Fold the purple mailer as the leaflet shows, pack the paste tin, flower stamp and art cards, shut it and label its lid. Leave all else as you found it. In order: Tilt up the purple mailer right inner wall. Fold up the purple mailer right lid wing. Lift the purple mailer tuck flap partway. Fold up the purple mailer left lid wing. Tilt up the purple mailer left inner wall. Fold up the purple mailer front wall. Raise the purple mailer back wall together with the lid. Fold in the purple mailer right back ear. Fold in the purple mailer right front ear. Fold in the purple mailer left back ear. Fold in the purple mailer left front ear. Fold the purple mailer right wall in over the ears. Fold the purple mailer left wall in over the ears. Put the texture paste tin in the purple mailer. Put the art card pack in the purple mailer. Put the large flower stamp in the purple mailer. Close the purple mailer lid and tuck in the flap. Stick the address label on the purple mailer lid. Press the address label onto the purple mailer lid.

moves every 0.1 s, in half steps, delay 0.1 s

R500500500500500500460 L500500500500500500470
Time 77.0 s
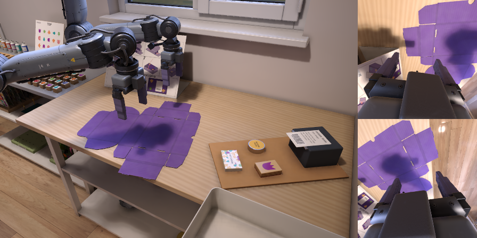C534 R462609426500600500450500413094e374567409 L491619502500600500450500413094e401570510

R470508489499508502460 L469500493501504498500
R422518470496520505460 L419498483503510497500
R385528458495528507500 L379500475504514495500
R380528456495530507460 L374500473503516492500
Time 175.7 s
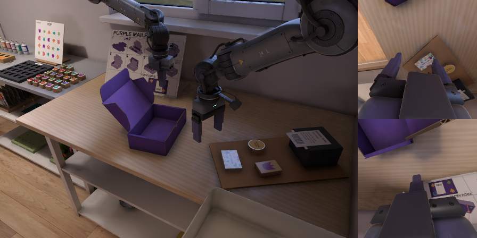C534 R479627506500600500409500541000e414534547 L528627418500600500577500564082e567524355

L629504532
L626508533
L620518533
L585554524500502500500
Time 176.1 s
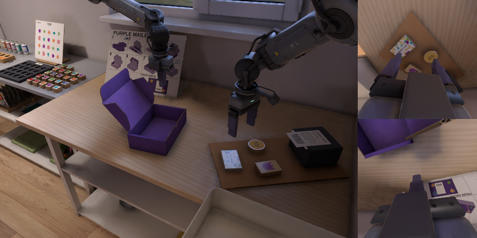C534 R479627506500600500409500541000e414534547 L556629425500600500577500564082e574522361

L546584514
L516566504
L506526500
hold
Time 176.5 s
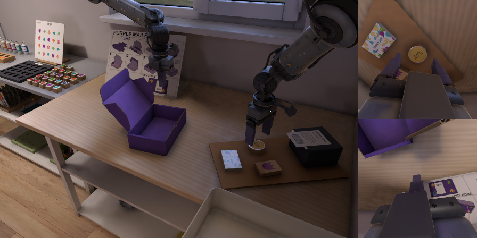C534 R479627506500600500409500541000e414534547 L565642428500600500577500563082e573526366

hold
hold
hold
hold
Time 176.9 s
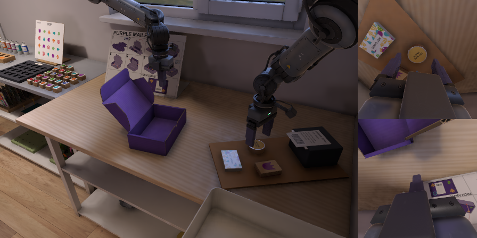C534 R479627506500600500409500541000e414534547 L566642427500600500577500563082e573526366

hold
L497516501
L495532502500500500497
L495542502
L498542499
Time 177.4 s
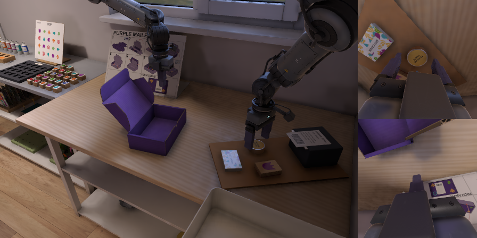C534 R479627506500600500409500541000e414534547 L565647428500600500577500563082e572528368

L500530500e488516510
L500514500500500500497e490510503
L500504500
L501502498500500500497
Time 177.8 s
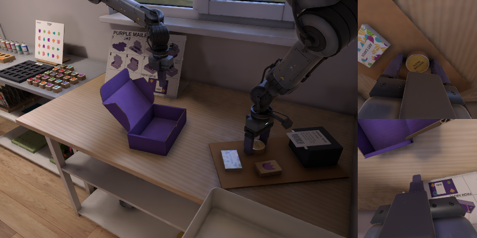C534 R479627506500600500409500541000e414534547 L565652428500600500577500563076e570531370

hold
L500500500500500500497
hold
L500500500500500500497
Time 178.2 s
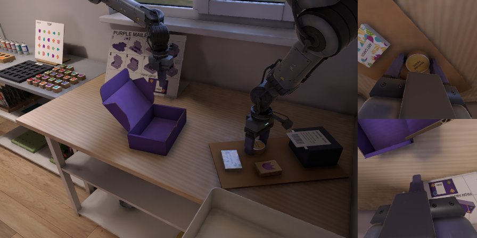C534 R479627506500600500409500541000e414534547 L565653428500600500577500563070e570531370

L500500500
L500500500500500500497
hold
L500500500500500500497
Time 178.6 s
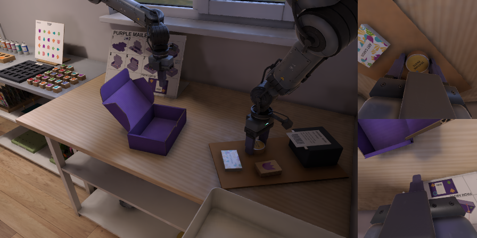C534 R479627506500600500409500541000e414534547 L565653428500600500577500563064e570531370

hold
L500500500500500500497
hold
L500500500500500500497
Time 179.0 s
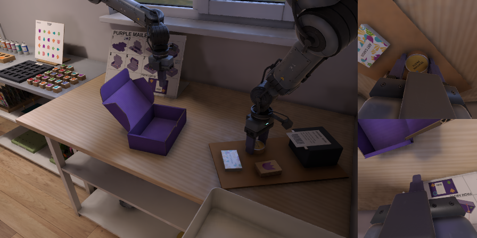C534 R479627506500600500409500541000e414534547 L565653428500600500577500563057e570531370

hold
L500500500500500500497
L500498500500500500497
L500486500500500500497
L500468500500500500497
L503438499500500500497
L502416501500500500497
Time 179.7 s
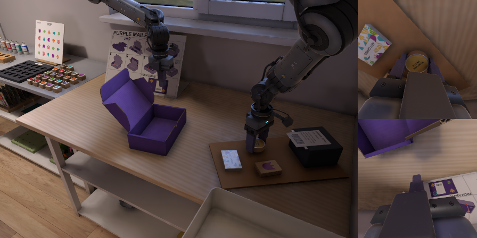C534 R479627506500600500409500541000e414534547 L565648428500600500577500564057e572528367

L502440501500500500497
L498480499500500500497
L497500501500500500497
L500502500500500500497
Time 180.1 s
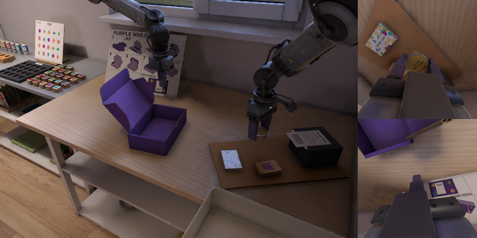C534 R479627506500600500409500541000e414534547 L565637428500600500577500563057e574524364

L497494501500502500497
L475464504500516500497
L449438507500532500500
L416454510500538500500
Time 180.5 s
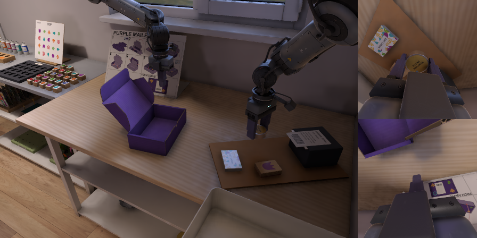C534 R479627506500600500409500541000e414534547 L563634428500600500580500559057e573524363

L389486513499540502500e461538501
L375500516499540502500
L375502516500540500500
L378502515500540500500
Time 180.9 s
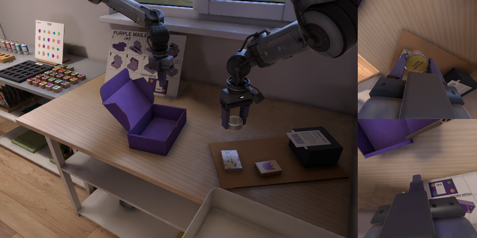C534 R479627506500600500409500541000e414534547 L540628431500600500594500533057e566530362

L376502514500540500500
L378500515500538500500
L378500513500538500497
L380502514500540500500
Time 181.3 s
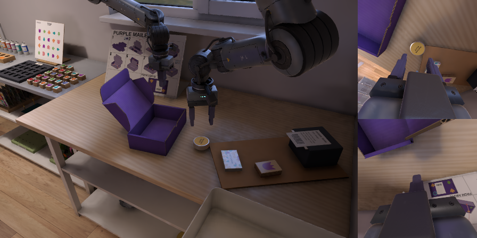C534 R479627506500600500409500541000e414534547 L513629434500600500600500503054e554540365

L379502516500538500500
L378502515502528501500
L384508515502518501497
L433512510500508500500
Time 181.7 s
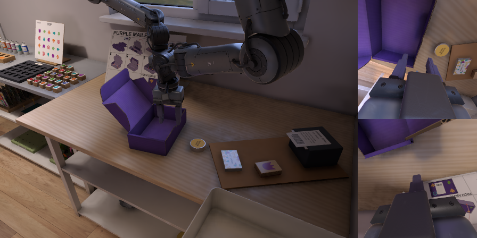C534 R479627506500600500409500541000e414534547 L486629438500600500597500476051e545547375

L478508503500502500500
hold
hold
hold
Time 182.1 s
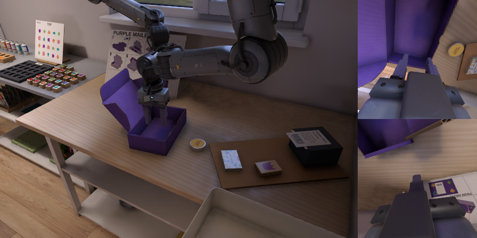C534 R480627506500600500409500541000e414534547 L477631439500600500596500472048e542550382

L536498494500470500533
L574498489500440500500
L592498487500430500500
L586496486500430500500
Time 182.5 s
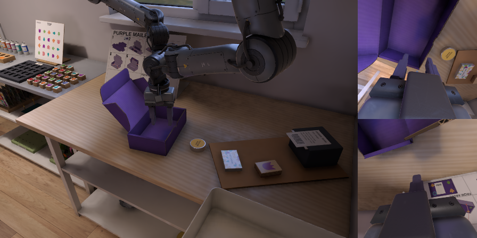C534 R479627506500600500409500541000e414534547 L485630438500600500600500494048e547548379

L585496488500430500500
L585500488498430499500
L577518487498430499500
L563538491500430500500
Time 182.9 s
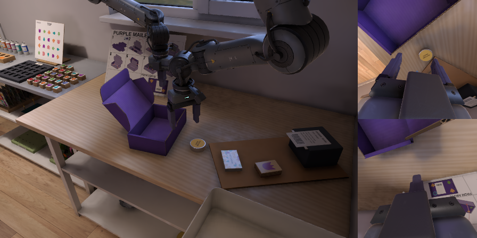C534 R479627506500600500409500541000e414534547 L506630434500600500585500553081e563539377

L540560495500438500500
L513570498499450502500
L500548500499470502500
L500516500500488500500
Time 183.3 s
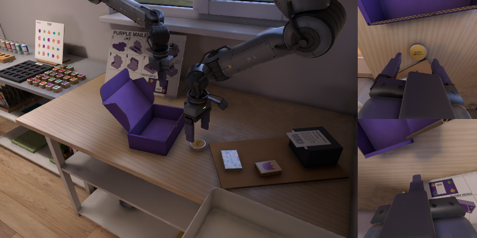C534 R479627506500600500409500541000e414534547 L513642433500600500558500582081e569537386

L501502498
hold
hold
hold
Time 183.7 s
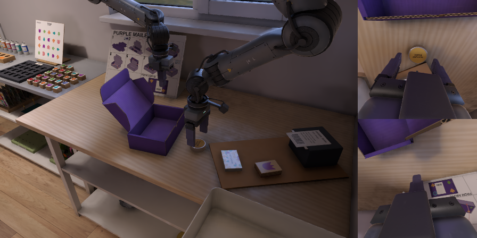C534 R479627506500600500409500541000e414534547 L513644433500600500553500585081e569537388

hold
hold
hold
L503500499
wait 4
L503500499
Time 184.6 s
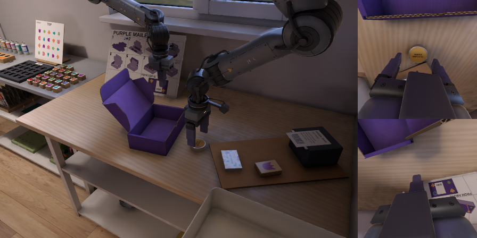C534 R479627506500600500409500541000e414534547 L514644433500600500553500585081e569537387

hold
hold
hold
L500514500
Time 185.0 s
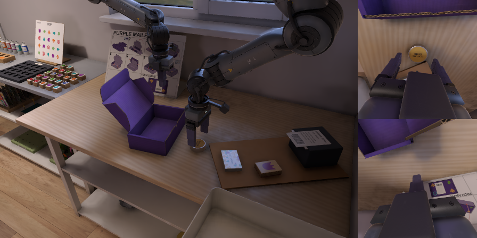C534 R479627506500600500409500541000e414534547 L514644433500600500553500585081e570537387

L500532500500500500494
L499542502
L500542500
L500528500
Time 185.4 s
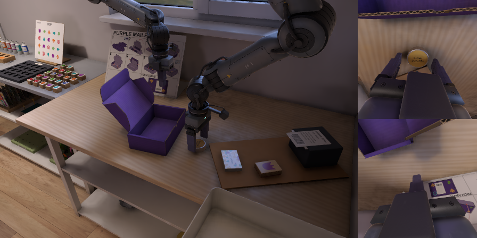C534 R479627506500600500409500541000e414534547 L514651433500600500553500585081e568539389

L500514500
L500506500500500500496
hold
hold
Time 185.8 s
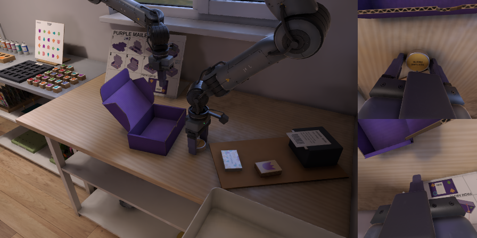C534 R479627506500600500409500541000e414534547 L514654433500600500553500585071e566540391

L500500500500500500494
hold
L500500500500500500494
hold
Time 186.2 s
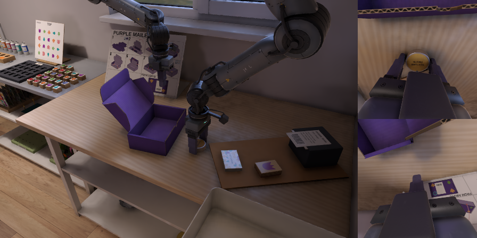C534 R479627506500600500409500541000e414534547 L514654433500600500553500585059e566540391

L500500500500500500494
hold
L500498500
L500486500
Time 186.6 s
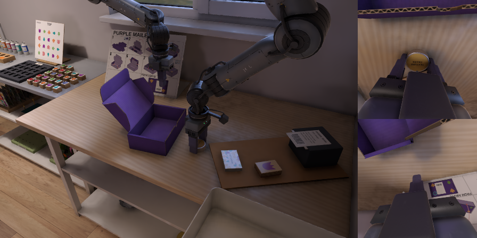C534 R479627506500600500409500541000e414534547 L514654433500600500553500585057e566540391

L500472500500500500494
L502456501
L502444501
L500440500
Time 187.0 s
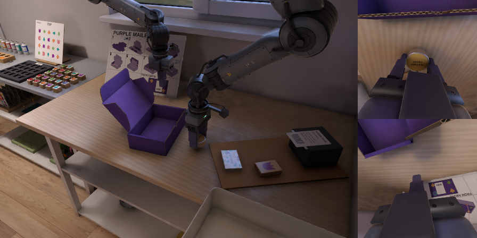C534 R479627506500600500409500541000e414534547 L514647433500600500553500585056e568538389

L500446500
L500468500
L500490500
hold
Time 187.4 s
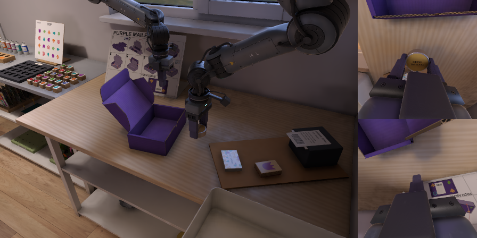C534 R479627506500600500409500541000e414534547 L514637433500600500553500585057e571536385

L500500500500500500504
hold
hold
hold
